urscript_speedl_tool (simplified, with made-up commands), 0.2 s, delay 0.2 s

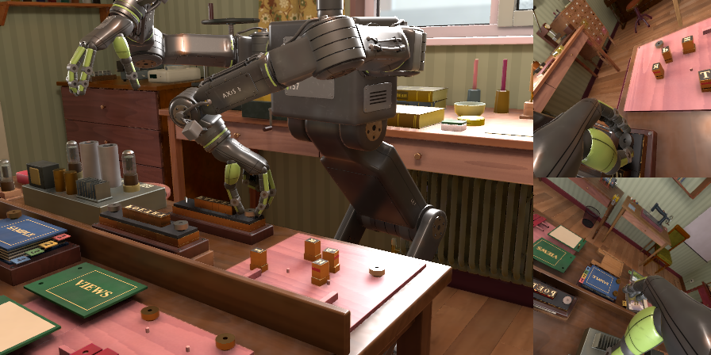R -314 86 1076, 0 100 0, -74 0 -67, 96, tips 15 -12 123, 21 106 124, 4 106 125, -13 107 122, -28 104 102. L -43 321 999, 0 100 0, -100 0 4, 19, tips 14 -30 124, 24 -63 126, 7 -65 126, -10 -42 56, -22 -42 51. Base. Camera 375, -1 25 97, 100 3 0

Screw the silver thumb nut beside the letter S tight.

right: speedl(in_tool([0.000, 0.000, 0.000, 0.00, 0.00, 0.00]), a=5)
right: rq_move(0)
right: set_thumb([0.000, 0.000, 0.000])
right: set_index([0.000, 0.000, 0.000])
right: set_middle([0.000, 0.000, 0.000])
right: set_ring([0.000, 0.000, 0.000])
right: set_little([0.000, 0.000, 0.000])
left: speedl(in_tool([0.003, 0.001, -0.014, -0.04, 0.00, -1.90]), a=5)
left: rq_move(183)
left: set_thumb([0.000, 0.000, 0.000])
left: set_index([0.001, -0.005, 0.000])
left: set_middle([0.000, 0.000, 0.000])
left: set_ring([0.000, 0.000, 0.000])
left: set_little([-0.001, 0.005, 0.005])
set_base([0.000, 0.000, 0.00])
